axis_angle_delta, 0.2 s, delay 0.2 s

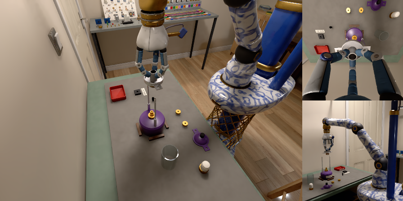R 596 -9 298, 0 0 -100, 69 72 0, 17, tips 0 -17 146, 15 8 146, -14 8 146. Base. Camera 804 342 567, -35 -62 -70, -86 51 -2

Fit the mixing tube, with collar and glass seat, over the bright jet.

position: 1.2 0.7 -0.6; rotation: 0.35 -0.93 0.10 0.4; gripper: 0.3; thumb: 0.0 1.7 -0.9; index: -2.1 -1.2 -1.3; middle: 2.0 -1.2 -1.3
base: 0.0 0.0 0.0
